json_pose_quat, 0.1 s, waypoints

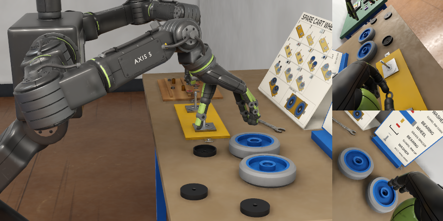R 418 -376 127, 0 -1 -100, 97 25 -1, 96, tips 15 -12 123, 21 106 124, 4 106 125, -13 107 122, -28 104 102. L 405 62 88, 0 -1 -100, -12 99 -1, 3, tips 18 -33 106, 18 -58 108, 7 -44 67, -10 -42 60, -22 -40 55. Base. Camera 200 -1458 508, 8 95 -31, 100 -9 -2
{"right": {"position": [0.418, -0.376, 0.127], "rotation": [0.002, 0.611, 0.792, -0.005], "gripper": 0.096, "thumb": [0.015, -0.012, 0.123], "index": [0.021, 0.106, 0.124], "middle": [0.004, 0.106, 0.125], "ring": [-0.013, 0.107, 0.122], "little": [-0.028, 0.104, 0.102]}, "left": {"position": [0.405, 0.062, 0.088], "rotation": [0.002, 0.058, -0.998, 0.005], "gripper": 0.003, "thumb": [0.018, -0.033, 0.106], "index": [0.018, -0.058, 0.108], "middle": [0.007, -0.044, 0.067], "ring": [-0.010, -0.042, 0.060], "little": [-0.022, -0.040, 0.055]}, "base": [0.000, 0.000, 0.000]}

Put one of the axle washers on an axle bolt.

{"right": {"position": [0.418, -0.376, 0.128]}, "left": {"position": [0.413, 0.031, 0.089], "rotation": [0.000, 0.059, -0.998, 0.008], "gripper": 0.000, "thumb": [0.017, -0.036, 0.105], "index": [0.019, -0.053, 0.106], "middle": [0.006, -0.044, 0.066], "ring": [-0.010, -0.041, 0.059], "little": [-0.022, -0.041, 0.054]}, "base": [-0.001, 0.000, 0.000]}
